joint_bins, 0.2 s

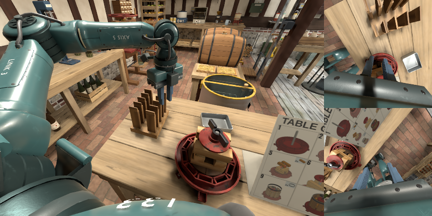R joints 134 63 -95 123 -53 108 -88, 297 -249 369, -1 -1 -100, -46 -89 1, 52. L joints 115 48 -104 106 -72 89 -58, 438 208 258, 0 -1 -100, 91 -40 1, 26. Torso joints 393. Base. Head 29 40. Camera 104 41 531, 67 37 -64, 48 -88 0

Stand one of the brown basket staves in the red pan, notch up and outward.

128 128 128 128 128 128 128 120 124 147 120 128 118 126 158 59 128 128 128 128 128 128
